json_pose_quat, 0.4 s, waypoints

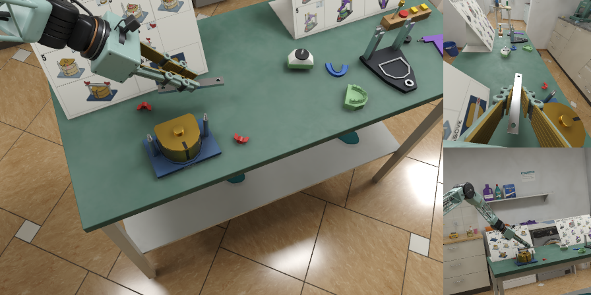R 929 646 117, 72 -18 -67, -25 -97 -1, 23. Camera 756 63 832, 21 45 -87, 91 -41 1
{"arm": {"position": [0.929, 0.646, 0.117], "rotation": [0.047, 0.906, -0.119, 0.404], "gripper": 0.023}}

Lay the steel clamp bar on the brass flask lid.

{"arm": {"position": [0.865, 0.552, 0.166], "rotation": [0.010, 0.917, -0.020, 0.398], "gripper": 0.013}}
